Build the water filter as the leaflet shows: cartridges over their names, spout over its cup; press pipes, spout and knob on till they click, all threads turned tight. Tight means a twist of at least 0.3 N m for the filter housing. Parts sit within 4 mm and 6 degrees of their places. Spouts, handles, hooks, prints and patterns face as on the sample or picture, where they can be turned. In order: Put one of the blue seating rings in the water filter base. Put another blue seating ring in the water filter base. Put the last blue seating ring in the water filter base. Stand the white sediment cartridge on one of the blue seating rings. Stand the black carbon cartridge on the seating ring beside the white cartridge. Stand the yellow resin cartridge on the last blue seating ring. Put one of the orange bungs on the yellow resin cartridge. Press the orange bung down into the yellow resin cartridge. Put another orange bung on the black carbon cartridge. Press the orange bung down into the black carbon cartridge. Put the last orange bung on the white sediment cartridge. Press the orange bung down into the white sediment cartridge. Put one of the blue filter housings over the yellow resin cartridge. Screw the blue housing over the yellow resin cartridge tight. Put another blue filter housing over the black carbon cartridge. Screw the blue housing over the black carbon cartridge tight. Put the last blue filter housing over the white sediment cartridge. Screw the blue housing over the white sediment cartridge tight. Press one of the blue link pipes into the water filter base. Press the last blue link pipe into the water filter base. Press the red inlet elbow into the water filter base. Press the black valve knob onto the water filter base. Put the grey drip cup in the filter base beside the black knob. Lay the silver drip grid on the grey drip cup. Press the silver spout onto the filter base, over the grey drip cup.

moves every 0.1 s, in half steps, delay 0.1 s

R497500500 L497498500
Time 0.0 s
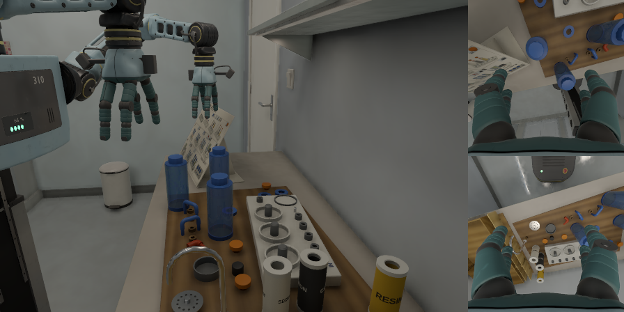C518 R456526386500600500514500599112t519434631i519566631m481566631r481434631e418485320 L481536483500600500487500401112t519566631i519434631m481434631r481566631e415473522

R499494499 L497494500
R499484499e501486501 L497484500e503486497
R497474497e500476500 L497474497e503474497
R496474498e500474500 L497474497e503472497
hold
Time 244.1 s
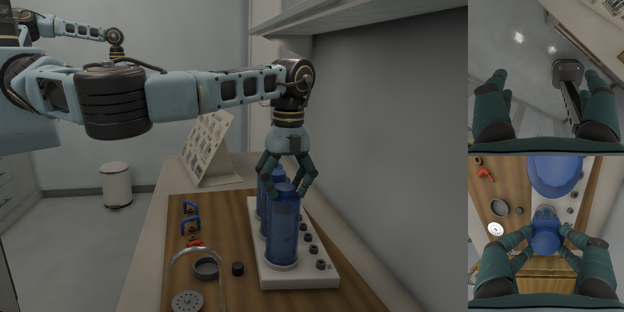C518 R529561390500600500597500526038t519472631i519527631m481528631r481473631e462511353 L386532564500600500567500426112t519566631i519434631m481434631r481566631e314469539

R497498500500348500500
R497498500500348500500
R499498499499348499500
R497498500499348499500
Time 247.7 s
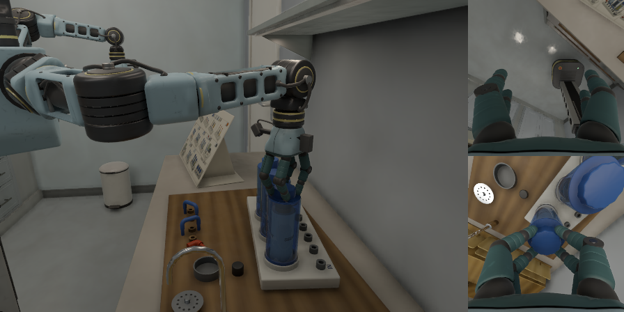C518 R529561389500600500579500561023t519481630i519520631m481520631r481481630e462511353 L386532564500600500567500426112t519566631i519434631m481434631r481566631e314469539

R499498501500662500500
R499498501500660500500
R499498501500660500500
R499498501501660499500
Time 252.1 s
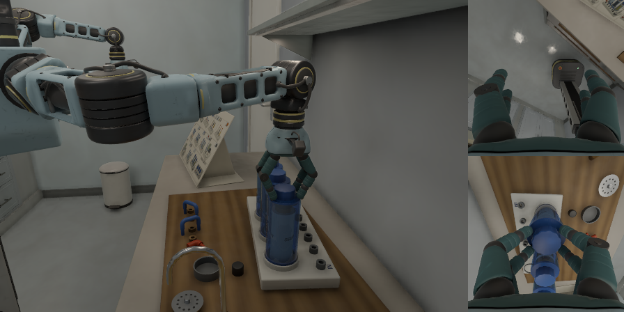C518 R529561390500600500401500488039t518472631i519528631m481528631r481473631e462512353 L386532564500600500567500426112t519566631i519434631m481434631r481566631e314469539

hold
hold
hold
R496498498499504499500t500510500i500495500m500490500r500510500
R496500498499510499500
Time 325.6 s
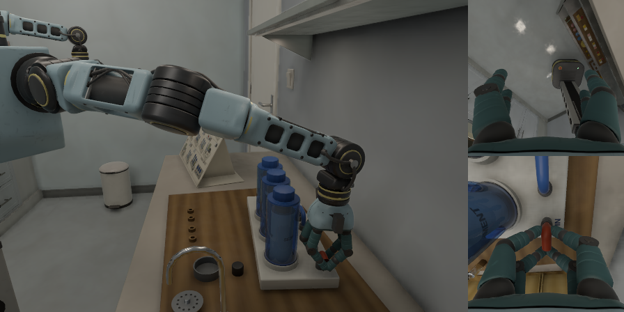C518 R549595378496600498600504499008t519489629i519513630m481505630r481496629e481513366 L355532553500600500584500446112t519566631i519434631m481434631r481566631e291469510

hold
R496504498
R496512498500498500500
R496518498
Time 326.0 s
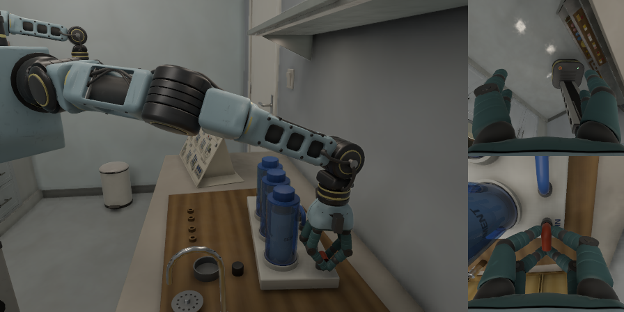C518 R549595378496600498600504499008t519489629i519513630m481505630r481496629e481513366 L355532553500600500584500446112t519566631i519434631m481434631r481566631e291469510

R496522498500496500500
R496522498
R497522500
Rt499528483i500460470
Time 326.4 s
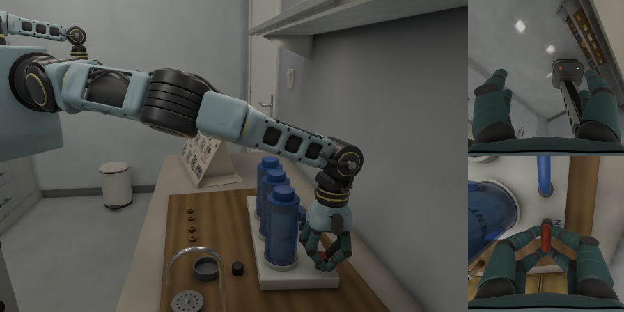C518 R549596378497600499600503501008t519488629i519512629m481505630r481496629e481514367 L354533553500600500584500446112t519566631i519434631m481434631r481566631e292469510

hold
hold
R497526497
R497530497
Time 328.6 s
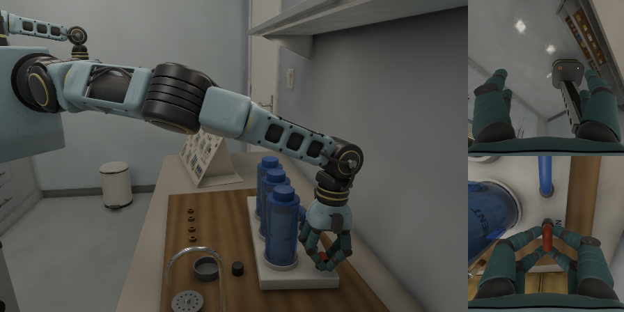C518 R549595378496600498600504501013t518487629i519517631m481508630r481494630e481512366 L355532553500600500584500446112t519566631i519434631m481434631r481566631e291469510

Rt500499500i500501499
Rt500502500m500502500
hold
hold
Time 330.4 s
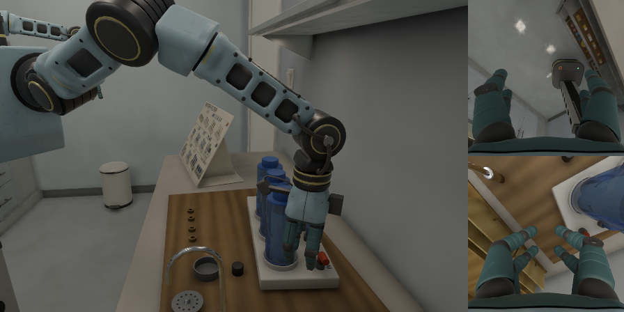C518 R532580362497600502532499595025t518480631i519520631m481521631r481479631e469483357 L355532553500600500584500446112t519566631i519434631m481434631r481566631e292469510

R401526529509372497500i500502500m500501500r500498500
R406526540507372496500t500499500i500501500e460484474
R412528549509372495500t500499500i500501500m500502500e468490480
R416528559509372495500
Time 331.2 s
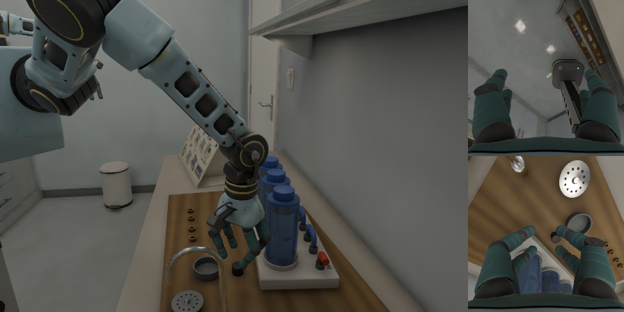C518 R504588376497600507412494547030t519477631i519523631m481523631r481477631e457479349 L355532553500600500584500446112t519566631i519434631m481434631r481566631e292469510

R494530590509370489500m500501500r500499500
R509540571507398490500
R512544546506436495500
R508532523503468497500
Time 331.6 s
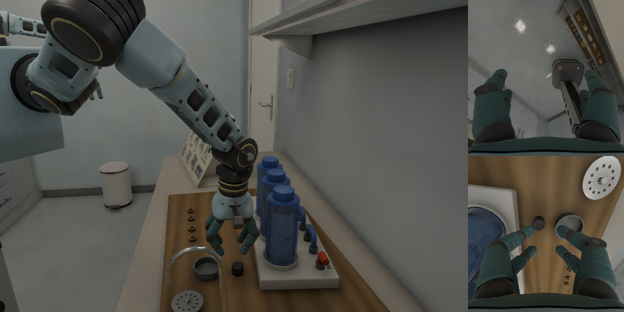C518 R502594390496600509402498479033t519475631i519524631m481524631r481476631e462485349 L355532553500600500584500446112t519566631i519434631m481434631r481566631e292469510

hold
R499504501501496499500
hold
R499498499
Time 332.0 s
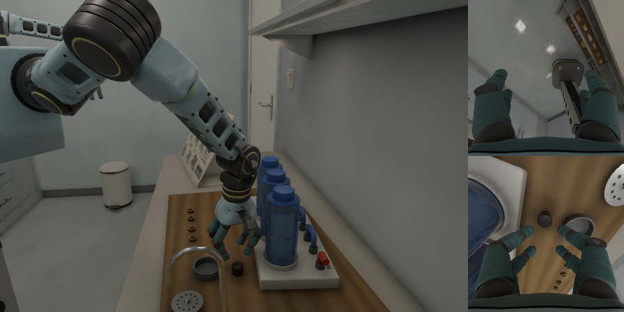C518 R503598393496599509406499465033t519475631i519524631m481524631r481476631e465489351 L355532553500600500584500446112t519566631i519434631m481434631r481566631e292469510

hold
hold
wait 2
R499518499
R501536499
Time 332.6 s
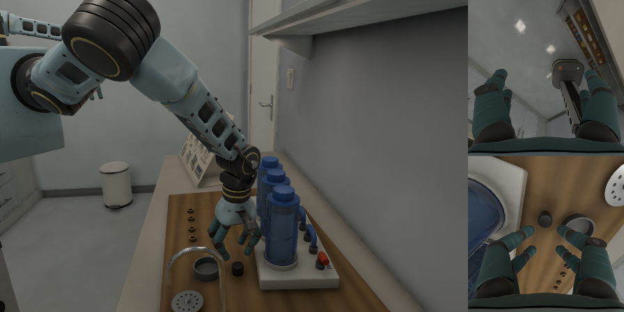C518 R503598393496599510406500465033t519475631i519524631m481524631r481476631e465489351 L355532553500600500584500446112t519566631i519434631m481434631r481566631e292469510

R501548499
R501544499
R499528499
hold
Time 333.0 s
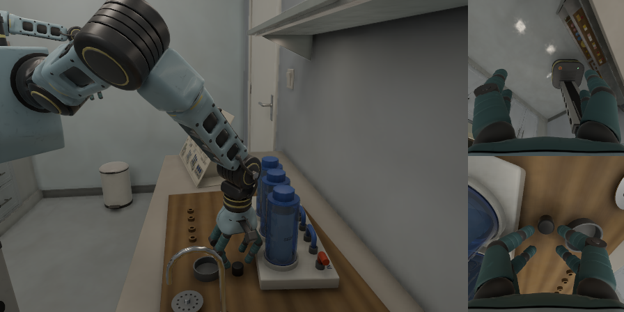C518 R504604393496599510406500465033t519475631i519524631m481524631r481476631e468493352 L355532553500600500584500446112t519566631i519434631m481434631r481566631e292469510

hold
Rt500505500i500495500m500495500r500505500
hold
Ri500495500m500495500
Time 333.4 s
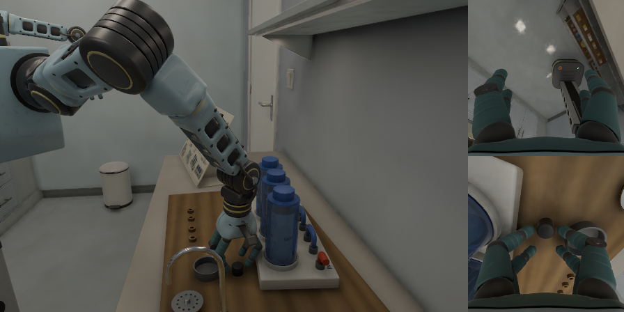C518 R503606392496599510406500465032t519476631i519524631m481524631r481476631e469493353 L354532553500600500584500446112t519566631i519434631m481434631r481566631e292469510

Rt500505500i500495500m500495500r500505500
Rt499500500i500499500m500495500r500505500
Rt500499500m500495500
Rt500499500m500495500r500505500
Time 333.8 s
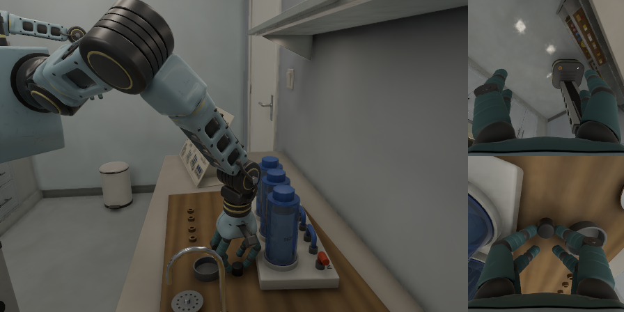C518 R503606392496599510406500465024t519480631i519521632m481517631r481482631e469493353 L355532553500600500584500446112t519566631i519434631m481434631r481566631e292469510

Rm500495500r500505500
Rm500495500
Rm500495500r500505500
Rm500495500r500505500
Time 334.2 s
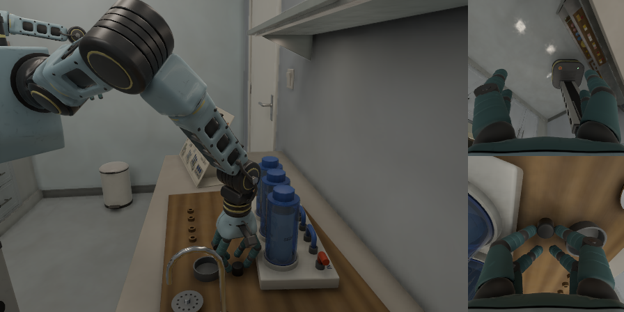C518 R503606392496599510406500465025t519479631i519520631m481512631r481488631e469493353 L355532553500600500584500446112t519566631i519434631m481434631r481566631e292469510

Rm500495500
Rm500495500r500505500
Rt500501500i500498500m500499500r500501500
Rt500513495i500480492m500483490r500517491
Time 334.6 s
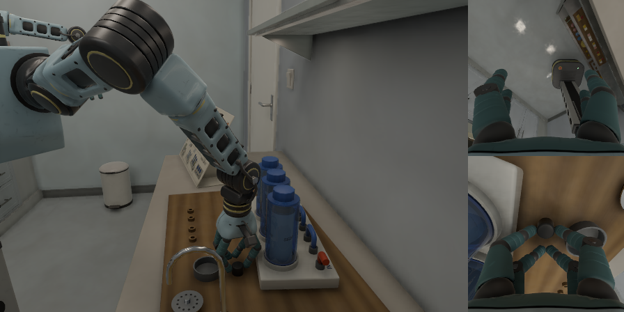C518 R503606392496599510406500465025t519479631i519520631m481507632r481492631e469493353 L355532553500600500584500446112t519566631i519434631m481434631r481566631e292469510

Rt500524489i500464481m500468477r500531478
Rt500531483i500456469m500460465r500539466
Rm500462466
hold
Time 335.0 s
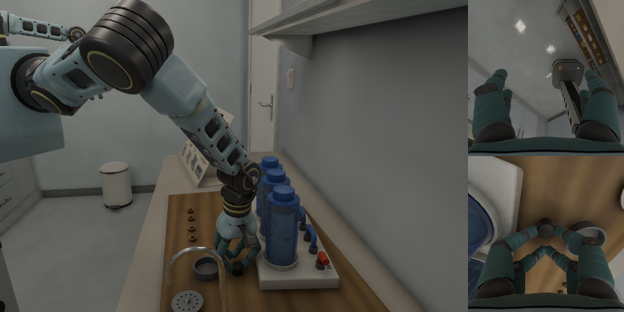C518 R503606392496599510406500465019t519482630i519518631m481504630r481495630e469493353 L355532553500600500584500446112t519566631i519434631m481434631r481566631e292469510

Rt500528485i500456469
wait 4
R500500500
hold
hold
hold
R499466501
R497430506499502499500
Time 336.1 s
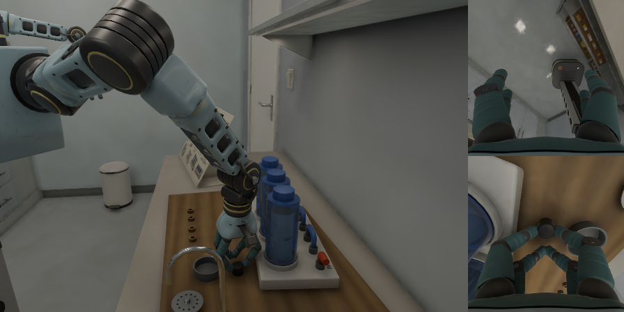C518 R503606392496599510406500465019t519483629i519518631m481504630r481495630e469494353 L354532553500600500584500446112t519566631i519434631m481434631r481566631e292469510

R491390519499508499500
R484370536500514500500
R481364559500522500500
R484366574501530501500e470456497
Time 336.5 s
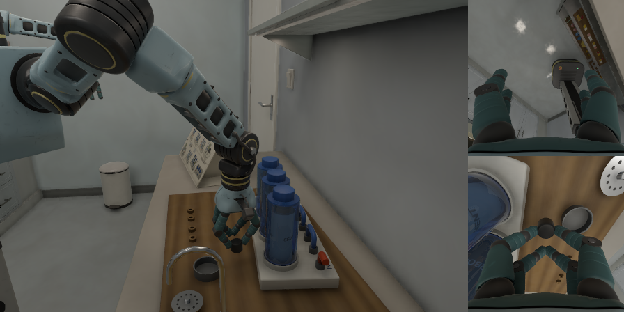C518 R503590396497600509405500470019t519483629i519518631m481504630r481495630e463487350 L355532553500600500584500446112t519566631i519434631m481434631r481566631e292469510

R497370588501534501500
R512374592501540501500
R536382595501542501500
R560392594501546501500
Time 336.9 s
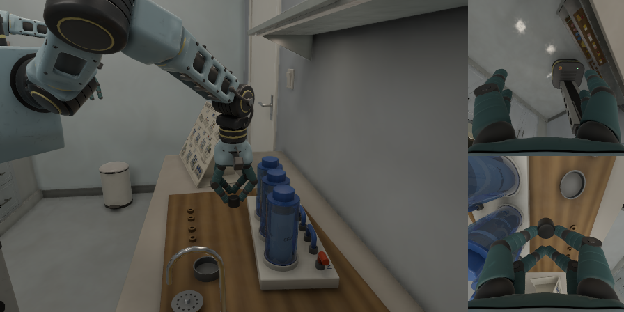C518 R503569410499600510401500488019t519483629i519518631m481504630r481495630e460481350 L354532553500600500584500446112t519566631i519434631m481434631r481566631e292469510

R584406591501546501500
R601420589501546499500
R610440581501542499500
R612458571503538497500
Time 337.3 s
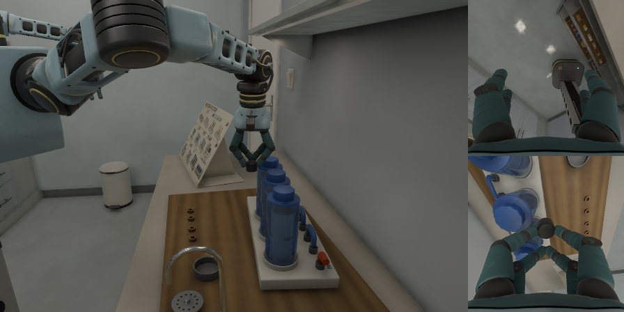C518 R516554424502600509401500512019t519483629i519518631m481504630r481495630e469487356 L354532553500600500584500446112t519566631i519434631m481434631r481566631e292469510

R619482558504538499500e581696605
R628506553503538500500t500527486i500456468e567696643
R629534560501538501500
R619562575499536501500
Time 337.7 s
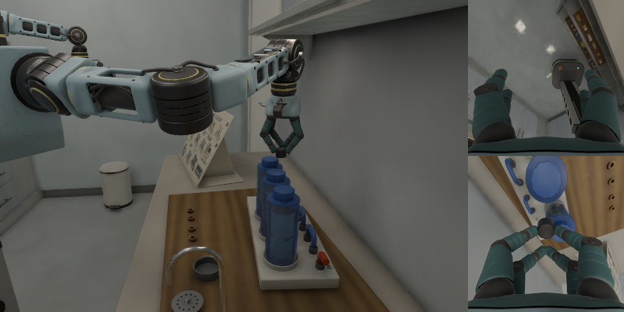C518 R537551433504599511405500532019t519483629i519518631m481504630r481495630e482513370 L355532553500600500584500446112t519566631i519434631m481434631r481566631e291469510

R595592581497532500500
R565622573496528498500
R531642551496522496500
R499654525497516494500
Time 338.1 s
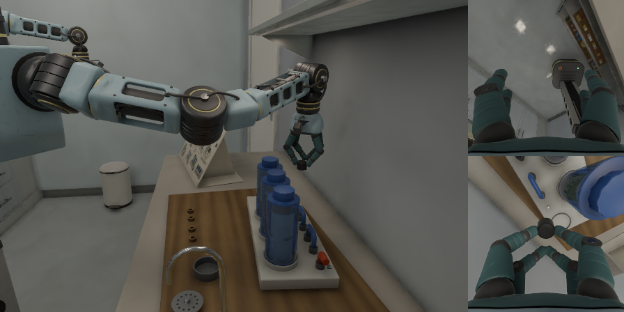C518 R552566445503599510412498548019t519482630i519518631m481504630r481495630e487524396 L355533553500600500584500446112t519566631i519434631m481434631r481566631e291469510

R480648505
R477628496
R483594494
R490554495
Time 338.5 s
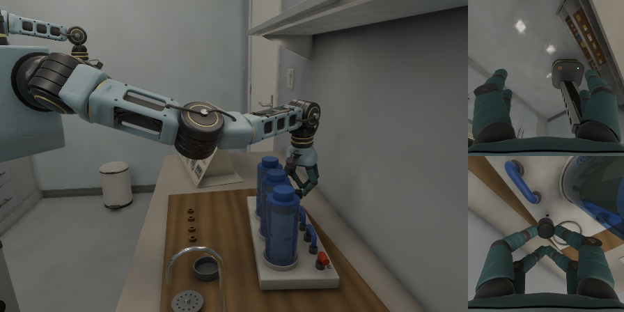C518 R551588446505599509415500552019t519482630i519518631m481504630r481495630e484532398 L355532553500600500584500446112t519566631i519434631m481434631r481566631e291469510

hold
R496506498
hold
hold
hold
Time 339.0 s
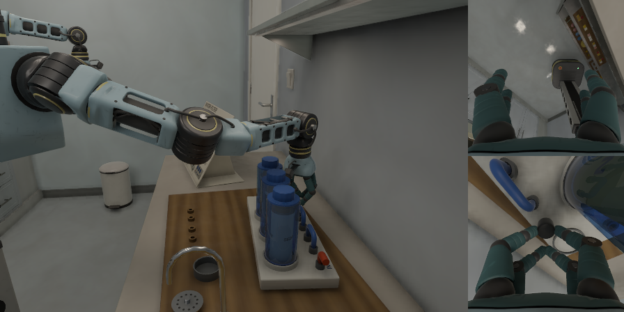C518 R550593446506599509415500552019t519482630i519518631m481504630r481495630e483535398 L355532553500600500584500446112t519566631i519434631m481434631r481566631e291469510

R497506500
R496514498501500501500
R496520498
R496520498
R496514498
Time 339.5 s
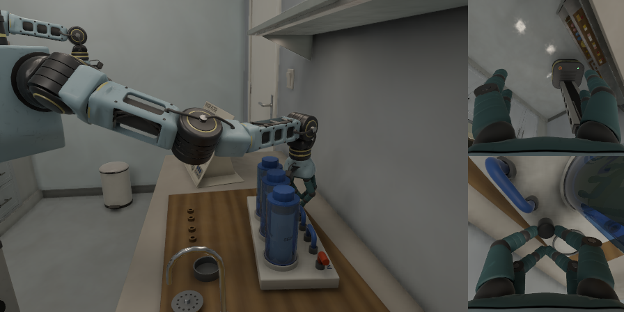C518 R550595446505599509415500552019t519482630i519518631m481504630r481495630e483535398 L355532553500600500584500446112t519566631i519434631m481434631r481566631e291469510

Ri500456467
R497502497
hold
hold
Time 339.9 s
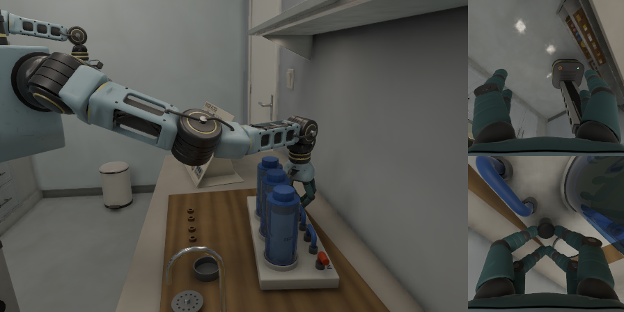C518 R550597446505599509415499552019t519482630i519518631m481504630r481495630e483536399 L355532553500600500584500446112t519566631i519434631m481434631r481566631e291469510

R499506499
R499512499
R497518500
R496520498
hold
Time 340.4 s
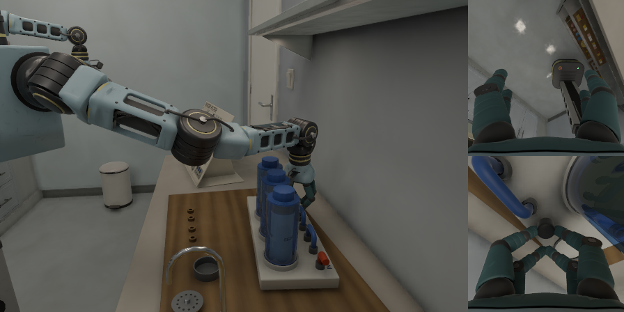C518 R550598446505599509415500552019t519482630i519518631m481504630r481495630e483536399 L354532553500600500584500446112t519566631i519434631m481434631r481566631e291469510

R499518499
hold
hold
hold
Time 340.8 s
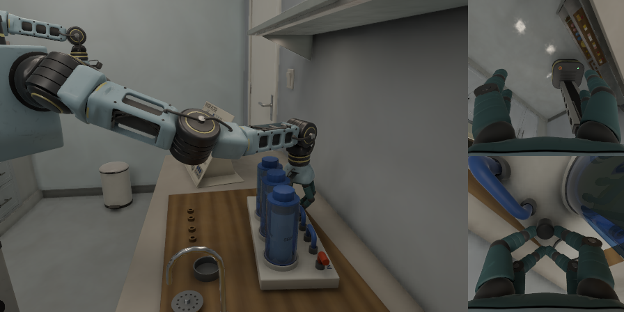C518 R549599446505599509415500552019t519481630i519517630m481504630r481495630e483536400 L354532553500600500584500446112t519566631i519434631m481434631r481566631e291469510

R499502499
R497492500
R497490500
hold
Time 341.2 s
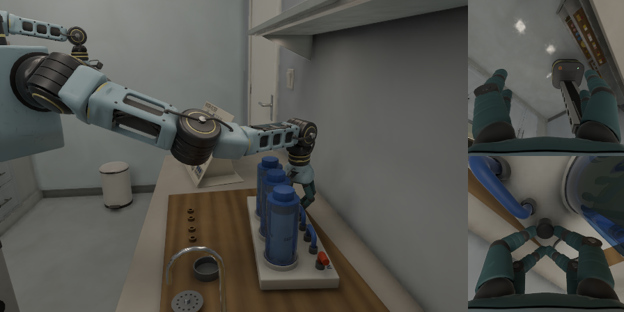C518 R550599446505600509415500552019t519481630i519517630m481504630r481495630e483536400 L354533553500600500584500446112t519566631i519434631m481434631r481566631e291469510

hold
hold
hold
hold
R496494498t500522491i500465479m500469477r500531478
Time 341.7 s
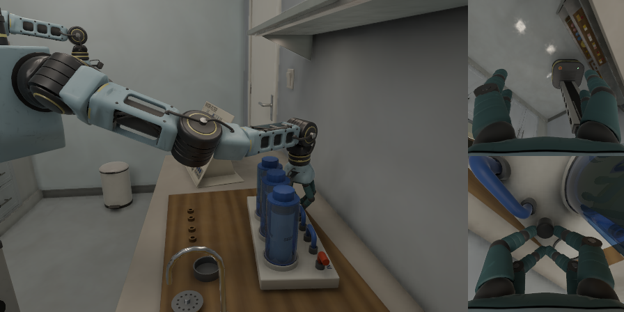C518 R550598446505599509415499552019t519481630i519517630m481504630r481495630e483536399 L355532553500600500584500446112t519566631i519434631m481434631r481566631e291469510

R496496498t500508498i500487495m500488494r500512494
R496498498t500499500i500501500m500501500r500499500
Rt500497500i500503500m500503500r500497500
Rt500495500i500505500m500505500r500495500
Rt500493500i500507500m500516500r500485500
Rt500493500m500516500
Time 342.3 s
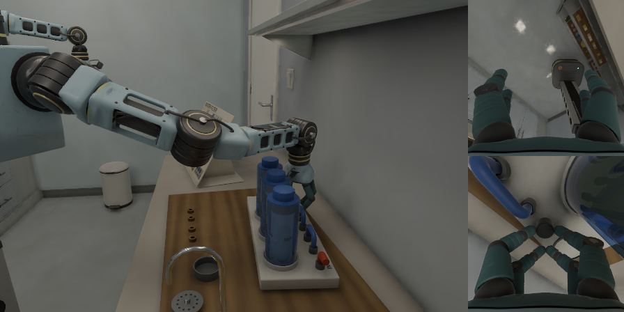C518 R549598446505599509415500552026t519477630i519520630m481507630r481492630e483536399 L355532553500600500584500446112t519566631i519434631m481434631r481566631e291469510

R499500499t500498501i500502501r500488501
Rt499503500m500507500
Rr500497500
Rt500503500i500499500r500498500
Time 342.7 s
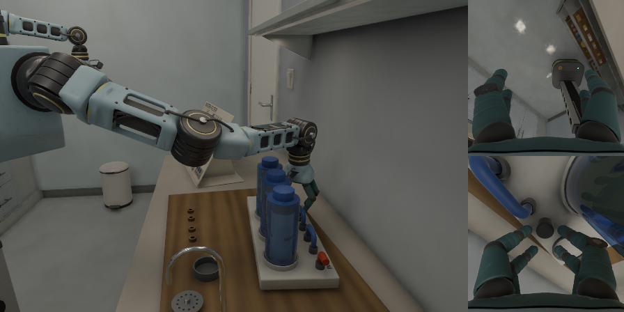C518 R550598446505599509415500552036t519473631i519525631m481522631r481478631e483536399 L355532553500600500584500446112t519566631i519434631m481434631r481566631e291469510

hold
hold
hold
R496498498
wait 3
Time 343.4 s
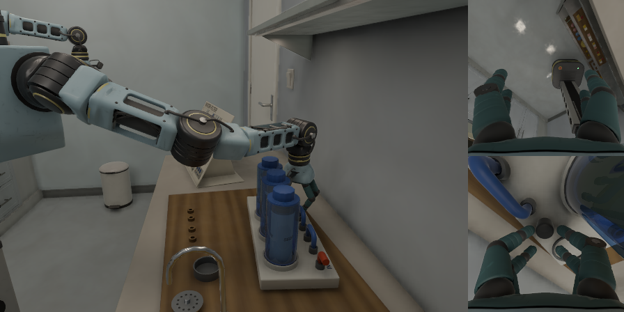C518 R549598446505599509415500552032t519476631i519524631m481523631r481476631e483536399 L355532553500600500584500446112t519566631i519434631m481434631r481566631e291469510

R497462500
R497422503t500499500i500501500m500501500r500499500
R498376515500498500500
R495348530500494500500t500498500i500502500m500502500r500498500
R480332540500490500500
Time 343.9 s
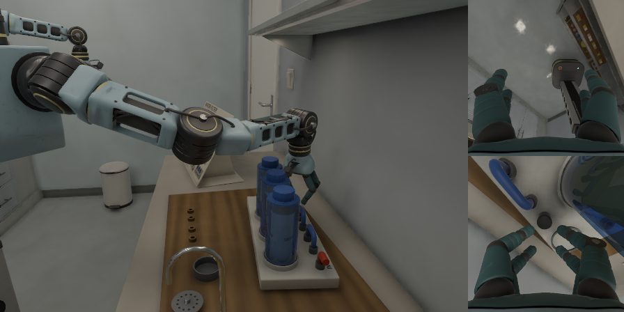C518 R549589447505599509415500552033t519475631i519524631m481524631r481476631e484534397 L355532553500600500584500446112t519566631i519434631m481434631r481566631e291469510

R457328539500484500500t500498500i500503500m500503500r500497500
R420340511501478501500i500502500
R388360476503474500500t500497500i500503500m500504500r500496500e503470412
R381404442501472501500e495462374
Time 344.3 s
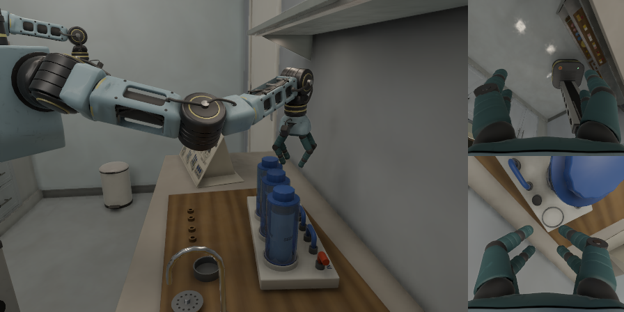C518 R544563453505599510411500546037t519473631i519527631m481526631r481473631e486527398 L355532553500600500584500446112t519566631i519434631m481434631r481566631e291469510

R388446421501474501500i500502500r500498500e484444356
R400476413501476504500t500499500i500502500e470398350
R411494419501476504500t500498500i500503500m500502500r500498500e453324361
R418508423500476506500e438298389
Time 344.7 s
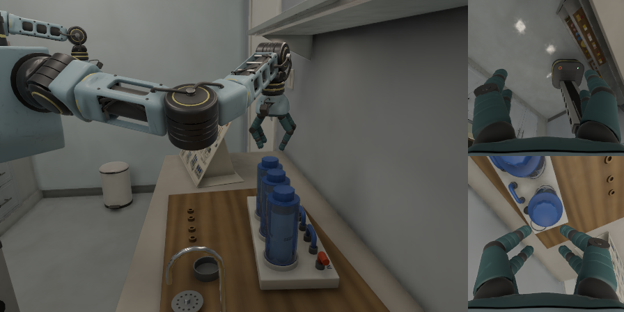C518 R528551443505599512406501534041t519471631i519529631m481529631r481471631e484519375 L354532553500600500584500446112t519566631i519434631m481434631r481566631e291469510

R424518423500478506500e429320421
R425530414501480504500t500497500i500503500m500503500r500497500
R425546395503478503500
R417566378504472502500t500496500i500504500m500504500r500496500
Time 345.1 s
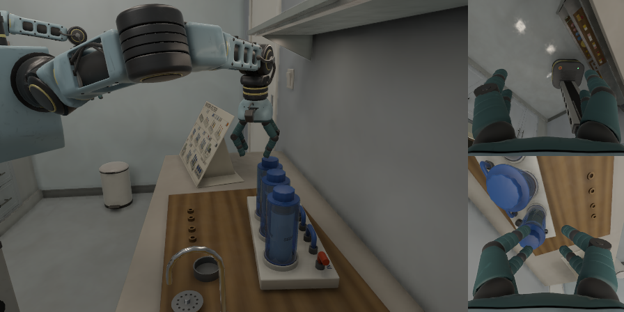C518 R515553431503599512402500521046t519469631i519531631m481531631r481469631e474490360 L354532553500600500584500446112t519566631i519434631m481434631r481566631e291469510

R416582368506468503500
R416594368506466503500t500496500i500504500m500505500r500495500
R420604375504466502500
R424612380503464500500t500496500i500504500m500504500r500496500
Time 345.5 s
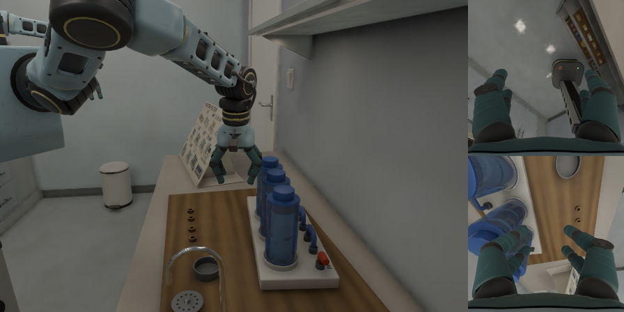C518 R503565412500599514400499505053t519465631i519535631m481534631r481466631e458479350 L354532553500600500584500446112t519566631i519434631m481434631r481566631e291469510

R424618380504462499500r500497500
R429620385504462499500i500503500m500502500
R448616417
R471604456
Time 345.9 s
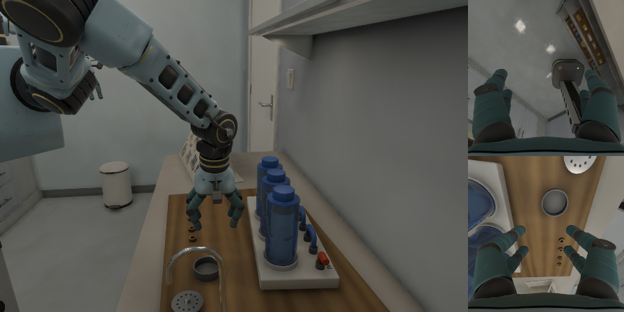C518 R491584393497598517401500484060t519462631i519538631m481538631r481462631e450479344 L355532553500600500584500446112t519566631i519434631m481434631r481566631e292469510

R489572485
hold
hold
R497502500
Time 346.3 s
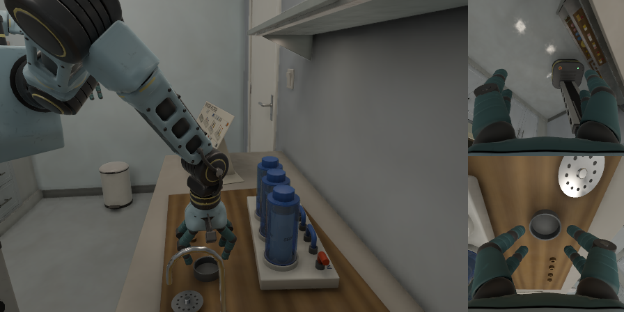C518 R488597388496598518402500478061t519461631i519539631m481538631r481461631e455483345 L355532553500600500584500446112t519566631i519434631m481434631r481566631e292469510

hold
hold
R499514499
R500536500499500501500
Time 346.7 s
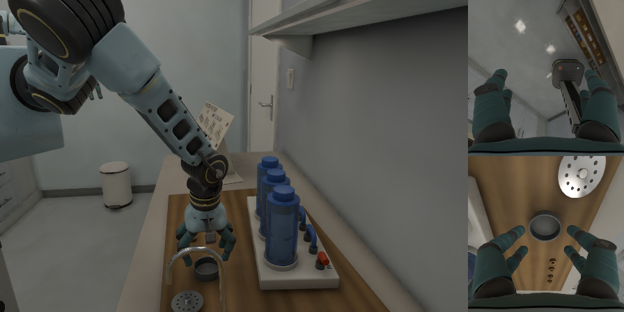C518 R488598388496598517402500478061t519461631i519539631m481538631r481461631e455484345 L354532553500600500584500446112t519566631i519434631m481434631r481566631e292469510

R500550500
R499552499
R499540499
hold
